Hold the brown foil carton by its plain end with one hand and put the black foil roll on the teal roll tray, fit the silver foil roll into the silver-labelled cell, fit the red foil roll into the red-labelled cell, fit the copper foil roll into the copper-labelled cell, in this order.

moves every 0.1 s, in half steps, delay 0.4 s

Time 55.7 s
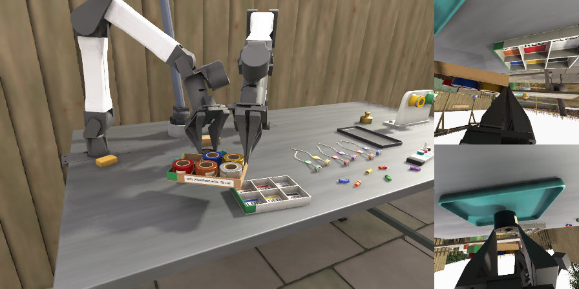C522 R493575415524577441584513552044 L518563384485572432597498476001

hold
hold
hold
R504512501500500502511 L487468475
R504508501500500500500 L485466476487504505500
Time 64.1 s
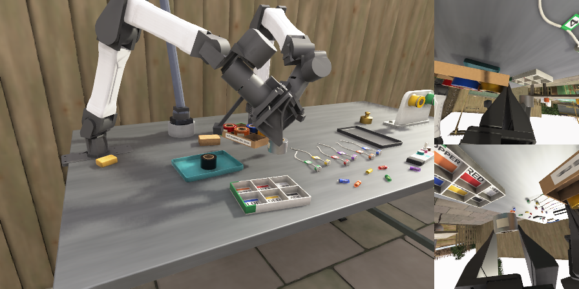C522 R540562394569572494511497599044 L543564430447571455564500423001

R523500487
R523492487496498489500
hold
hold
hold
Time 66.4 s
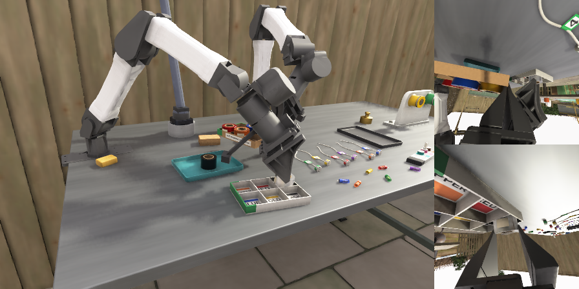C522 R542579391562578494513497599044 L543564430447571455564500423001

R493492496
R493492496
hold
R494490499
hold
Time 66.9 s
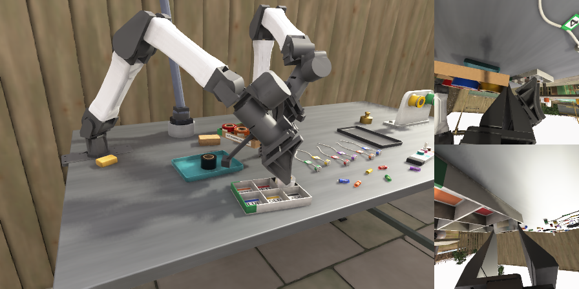C522 R542580391567574492513499599044 L543564430447571455564500423001

R494490499496502499511
R497488497
R501488496497502497500 L485482503496504507500
hold
R498488500498500500500
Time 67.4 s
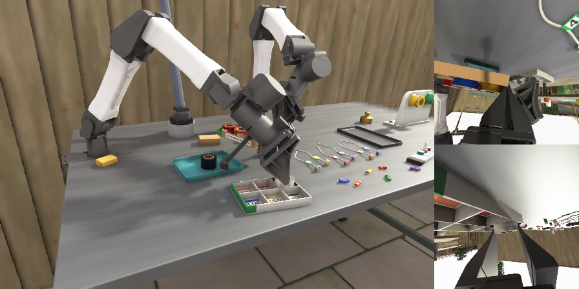C522 R542581391569572491513500599052 L543564430447571455564500423001

R485486505501500504500 L487482501
R471480510504500511500 L490482498494502507500
R472444514504496511500 L500480484492498506500
R476402515504494509500 L513478468492492506500
R486358517501494504500 L539480453493484505500
R493322523497494497500 L567482439491476502500
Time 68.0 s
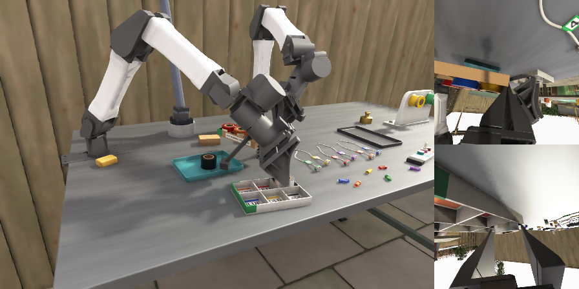C522 R542581390568572491513500599055 L542564430446572455564500423001

R479320547495494497500 L584482429492472500500
R456350576495494503500 L588484428492472500500
R428412611500494516500 L580484436494476501500
R406472633504492528500 L568486444493478503500
R401506638505492532500 L551486456
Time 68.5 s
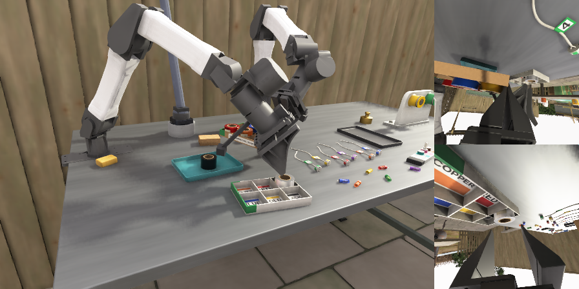C522 R540567392565575493512499599055 L548563427449571452569500428001

R405526630505494532500 L534486467495488503500
R432528602503496525500 L520486474
R464522570501498515500
R492526535
R508532512
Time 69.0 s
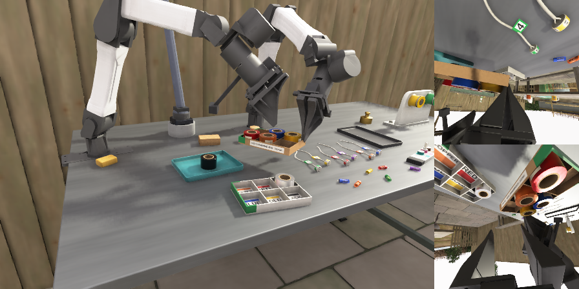C522 R530551411562578496504501600055 L561563419456571445578499437001

R510528500
R513524495
R511522496
R507522497500502502500
hold
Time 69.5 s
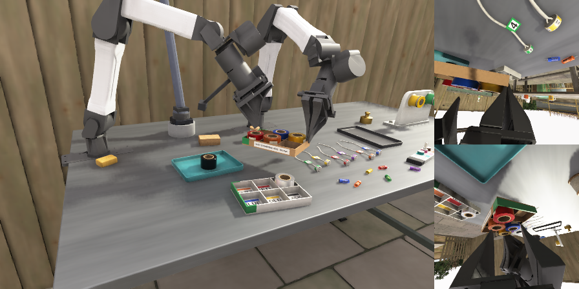C522 R525557423555583499501500600055 L562563418457571444578499438001

hold
hold
hold
hold
R496524501503500507500
R491528504504500511500
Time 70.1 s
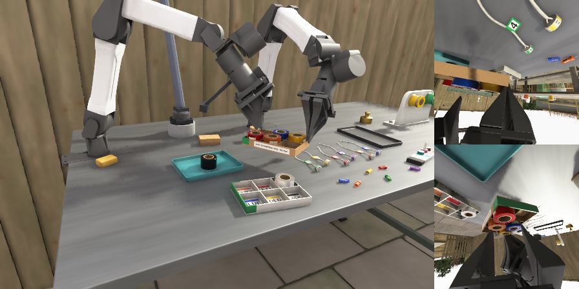C522 R526557422556583499501501600055 L562563418457571444579499438001

R488536506503498513500
R490542508505498515500
R490544506
R490546506505498515500
R495542505
R497540505504498511460
R499532504505500507460
R499524504503500505460
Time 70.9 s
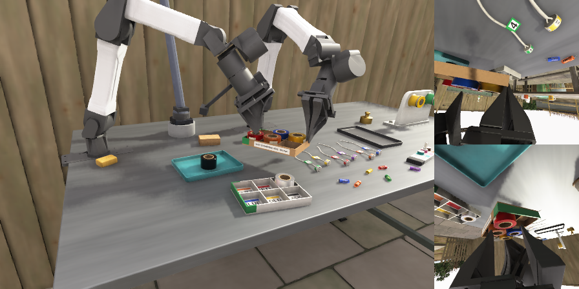C522 R526561423553585499501500600055 L562563418457571444579499438001

R499522504503500505490
R499522504503498505490 L505484485
R499522504503500505490
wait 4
R502496502502500498500
R504472501500498492500
R510450500498498483500
R516430502497498477500
R514410501496498472500
R510402502496498472500
R501422496497498485500
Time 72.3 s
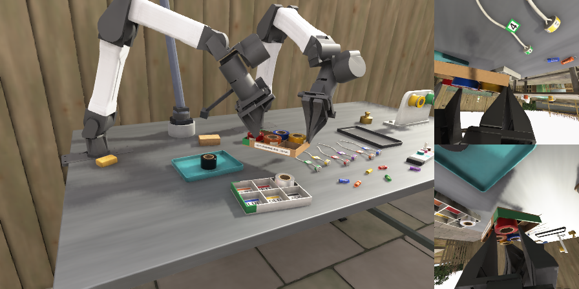C522 R526563423552586500501499600044 L562563418457571445579499438001

R491450486500500498500
R489474459504504511500
R485490429506510518500
R487510395509516523500
R489532377510520527500
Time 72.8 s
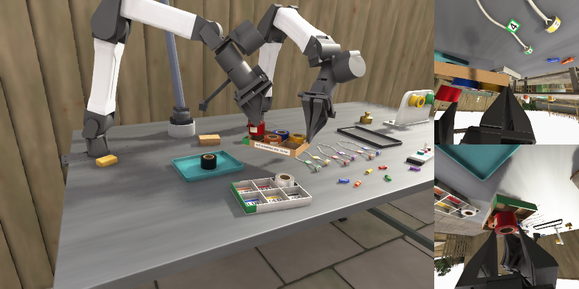C522 R526553422559581499501501600044 L562563418457571444579499438001

R495546370511520525500
R506550374510520521500
R514558392509518514500
R515568413508516510500
R506586446506512508500
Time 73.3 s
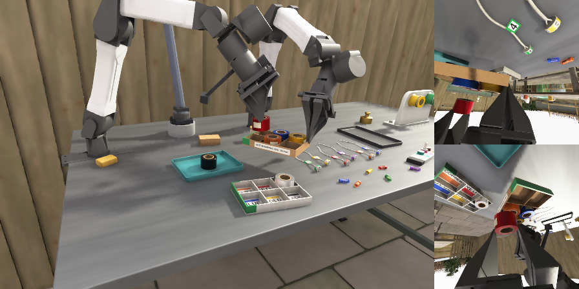C522 R527551406553585495511499599044 L562563418457571444579499438001

R496600472504508509500
R494596490504504509500
R497578497
R508548494
R512526492498502498500
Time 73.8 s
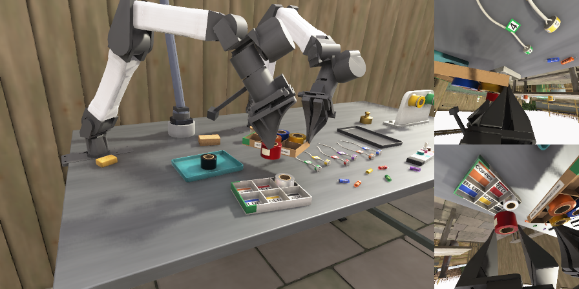C522 R529560388546588492523497597044 L562563418457571444579499438001

hold
hold
hold
hold
hold
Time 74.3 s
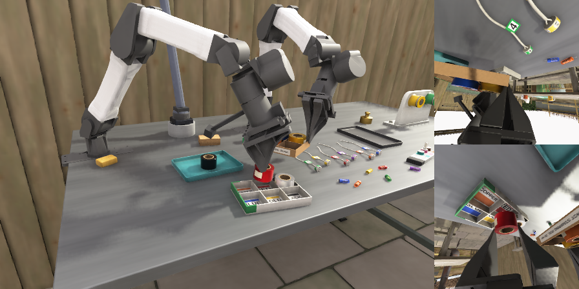C522 R527570388542590493524496597044 L562563418457571444579499438001

R511518498502500498500
R516520502503498497500
R516528502
R516536502504498499500
R513542499504498501500
R510548500
R510550500505498503500
R510548500
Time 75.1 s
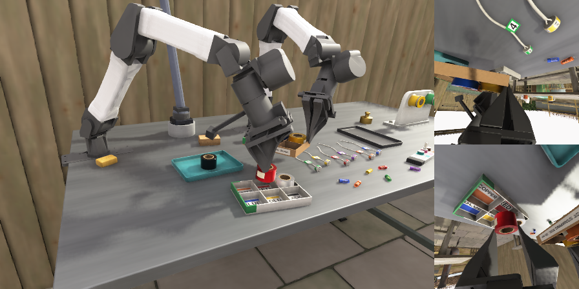C522 R529570388544590493523496597044 L562563418457571444579499438001

R508542500
R506540499503500503500
hold
hold
R493504503499500504500
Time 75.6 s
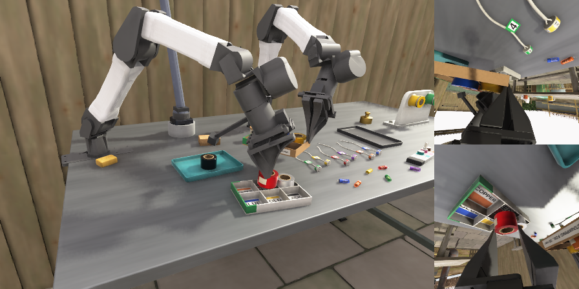C522 R530574387544590494523495597044 L562563418457571444579499438001

R487472503498502502500
R483456504496502501500
R476446505
R478444505
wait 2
R496466501
hold
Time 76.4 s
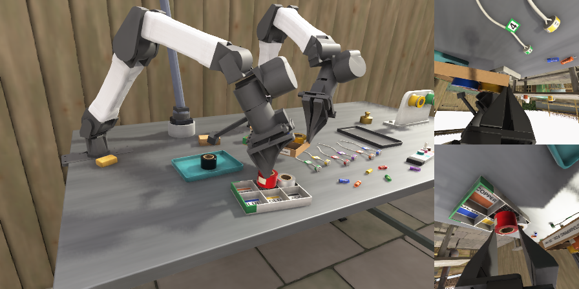C522 R528572388542590494523496597044 L562563418457571444579499438001

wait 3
R511494498499500496500
R519514498501498494500
R521524499
R519530496503498497500
R517538498
R513546499
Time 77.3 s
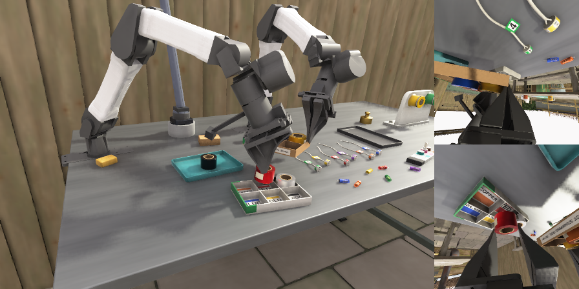C522 R528571388542590494524496597044 L562563418457571444579499438001

R510548500503498503500
R512546501
R510540502
hold
hold
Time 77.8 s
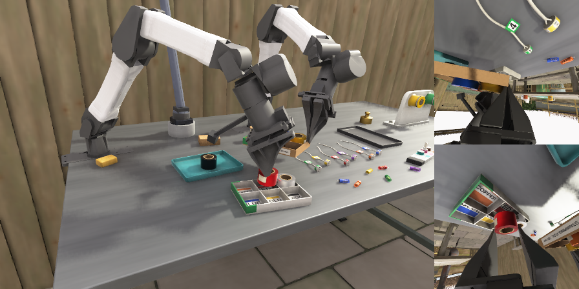C522 R530573388543590494523495597044 L562563418457571444579499438001

R501536504505500505500
hold
hold
R495502503502500502500
R489472502498502502500
R483456502496502501500
R480446506
R480444506
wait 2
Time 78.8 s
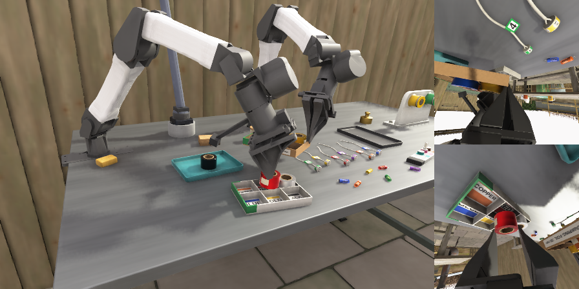C522 R531574387544589493523496597044 L562563418457571444579499438001

R500458500
hold
hold
hold
hold
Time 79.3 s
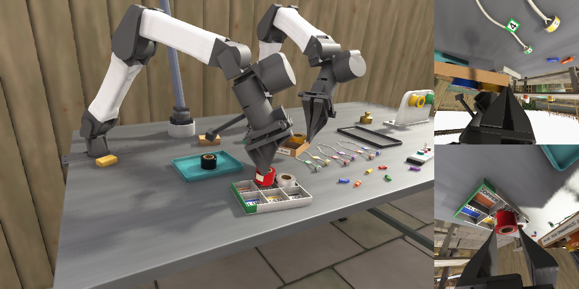C522 R528572388542591493524496597044 L562563418457571444579499438001

R500458502497500495500
R497458503499500496500
R505466503501500496500
R518476500503500495500
R532480495502500490500
R537492492501500488500
R528506494
hold
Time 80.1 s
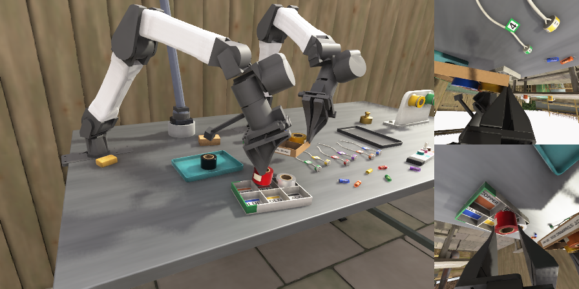C522 R527571388541591494524496597044 L562563418457571444579499438001

R515518497503502497500
hold
hold
hold
hold
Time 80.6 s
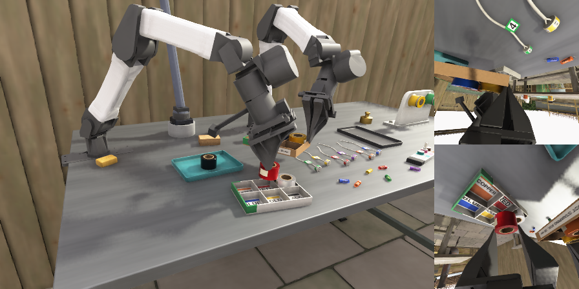C522 R530569387544590494523495597044 L562563418457571444579499438001

hold
R495516503503500505500
R481524504503500513500
R476536507505500515500
R478548507507500516500
R492550500504502511500
R505552497503500507500
R507552495
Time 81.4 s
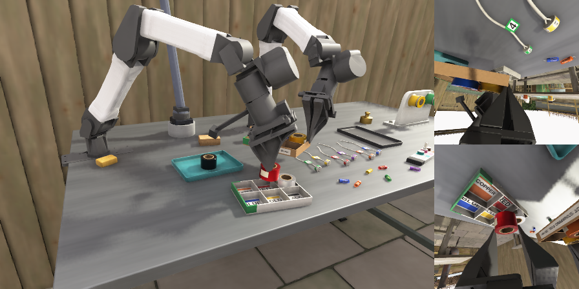C522 R529569387543590494524495597044 L562563418457571444579499439001

R510548494
R510540494
hold
hold
R505524495
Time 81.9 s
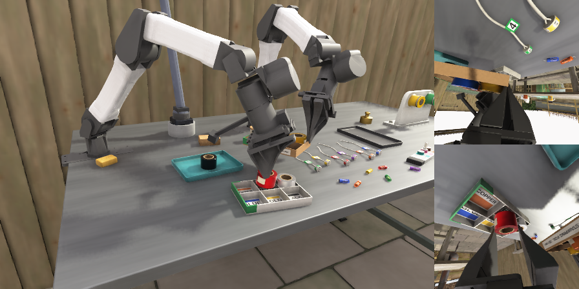C522 R529575388540592496524494597044 L562563418457571444579499439001

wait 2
R510508492494500492500
R514496491489500483500
R512496490488500481500
R508486492
R506486493
R501488496
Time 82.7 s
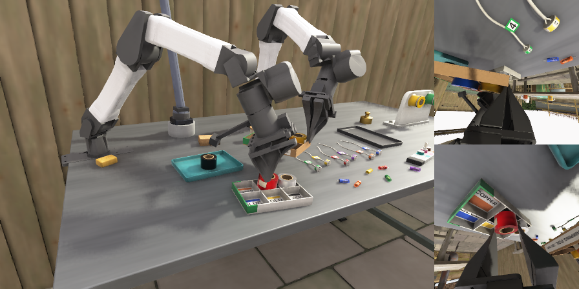C522 R530576387541591495524495597044 L562563418457571444579499439001

R499488496
hold
hold
R503486497497500497511
hold
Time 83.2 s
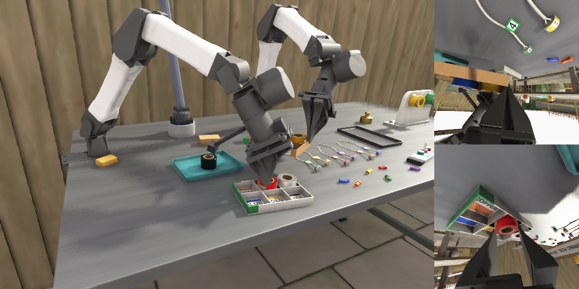C522 R529579388546589493524496597044 L562563418457571444579499439001

hold
R500484498
R489480504498500502500
R479470510501498504500
R478440514502494502500
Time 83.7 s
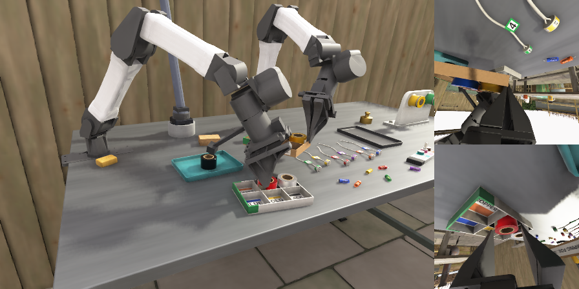C522 R529579388547588492524496597055 L562563418457571444579499439001

R484402515502490498500
R505360515497484487500
R527328518491478475500
R536326539489470467500
R536348568489464467500
R532396602490458471500
R530442624493456476500
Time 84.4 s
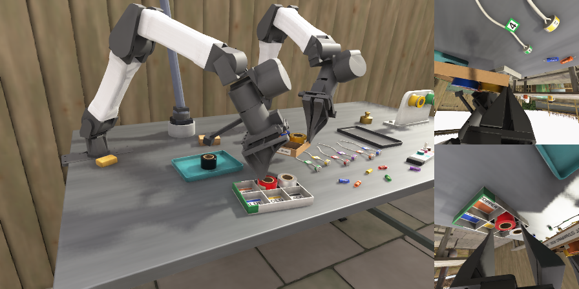C522 R528569389547588495520496598055 L563563418457571444579499439001

R526476629494456480500
R525500618496462483500
R531520589497470487500
R534536559498478491500
R530534531
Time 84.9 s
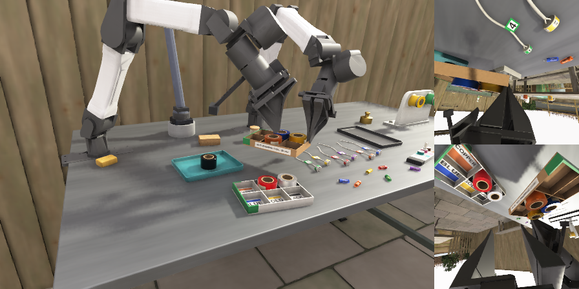C522 R534551404561579501499500600055 L563563418457571444579499439001

R524534514499492494500
R515534505
hold
hold
hold
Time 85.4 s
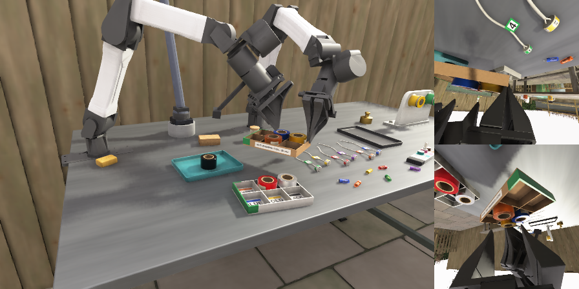C522 R537555416563577509486501599055 L563563418457571444579499439001

R505524505502496502500
hold
hold
R496528501500500508500
R488532499501502513500
R486540499501502515500
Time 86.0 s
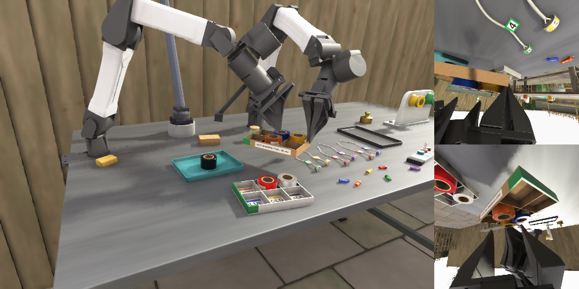C522 R538556416564576509486501599055 L563563418457571444579499439001

R484548498502502517500
R486554499502502517500
R488556499502502517500
R490554500
R492548500501500513460
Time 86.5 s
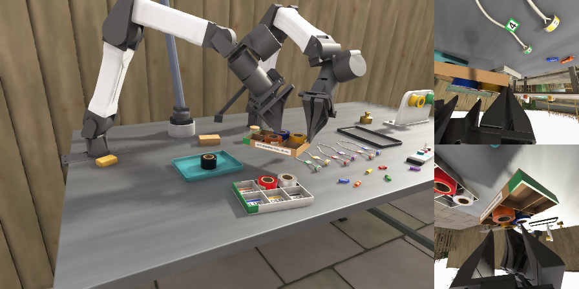C522 R537558416563578508486501599055 L563563418457571444579499439001

R492540500502500511460
R494534501502500509460
R494532501502500509490
R494532501502500509490
R494532501502500509490
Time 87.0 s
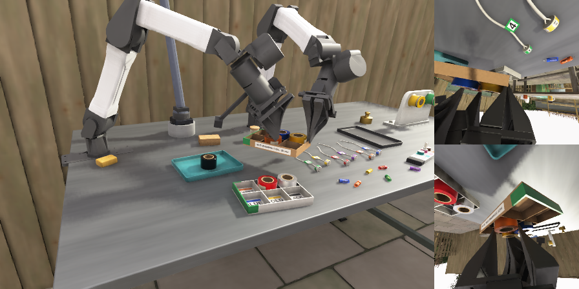C522 R537562415559580508486500599044 L563563418457571444579499439001

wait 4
R496502501500500502500
R498472500497500493500
R504448499495500487500
R509426496494500480500
R509406496491500475500
R505396495491502475500
R495404487494506482500
R483424476495512493500
R465448453498518502500
R446466428502526509500
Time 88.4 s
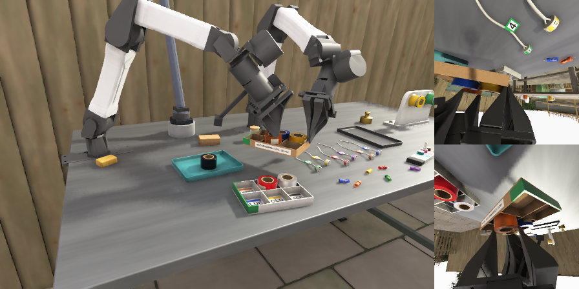C522 R537558415563578508487501599044 L563563418457571444579499439001

R428478402503534513500
R420486381505540513500
R421508378505542515500
R428530381507542516500
R445552399506536512500
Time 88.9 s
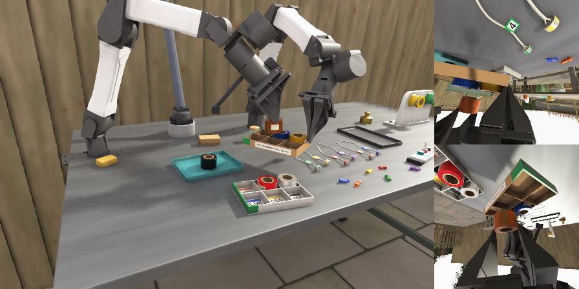C522 R534551410564577503493502600044 L563563418457571444579499439001

R461574419505530507500
R472598453506522510500
R483606476506514510500
R494590488
R501566494502506502500
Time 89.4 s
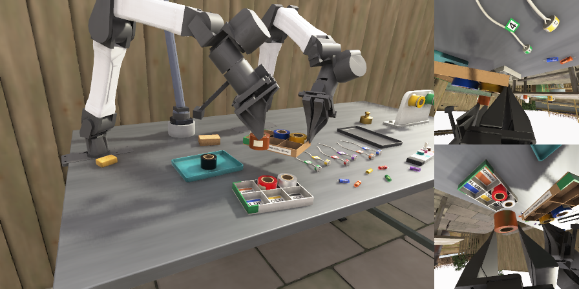C522 R522554388557581491517500599044 L563563418457571444579499439001

R506540493
hold
hold
hold
hold
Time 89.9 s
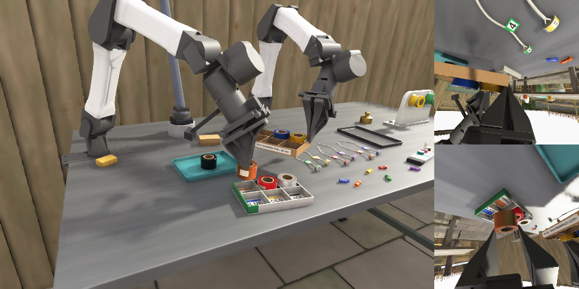C522 R517569385551586491523497597044 L563563418457571444579499439001

hold
hold
R494520501503502505500
R489524504504500509500
R489530504
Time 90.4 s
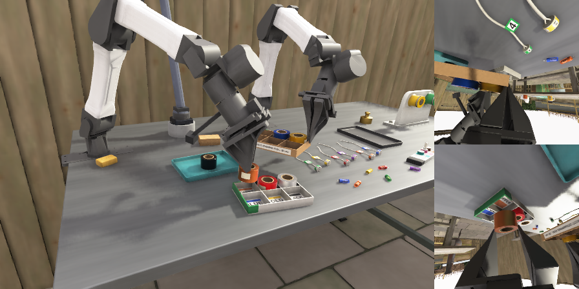C522 R518569384553584489524498597044 L563563418457571444579499439001

R491538504506500512500
R489542504
R489542502506502512500
R497538497503502507500
R506534493502500502500
R510538492
R512542492
hold
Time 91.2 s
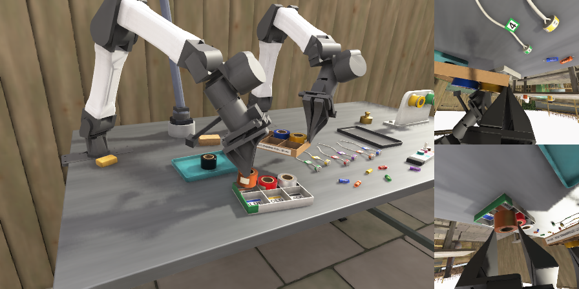C522 R518572384550586491524497597044 L563563418457571444579499439001

R508528494500500500500
hold
hold
R508508494495500493500
R512498490491500486500
